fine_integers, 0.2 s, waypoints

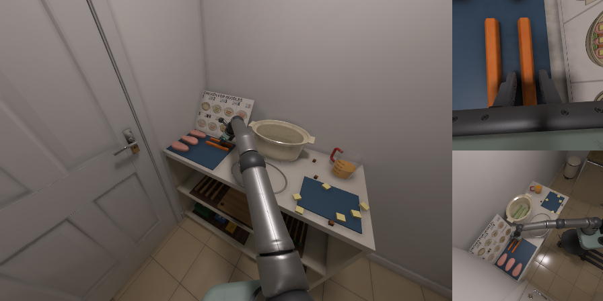R 865 97 30, 41 37 -83, 80 -59 14, 33. Base. Head -5 38. Camera 19 143 614, 78 -7 -62, -9 -100 0
86482,9670,2994,-25457,-13506,-8488,3258,0,0,0,-876,6648

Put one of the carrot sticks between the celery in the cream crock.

86507,9672,3066,-25455,-13509,-8520,3258,-1,3,-1,-862,6621
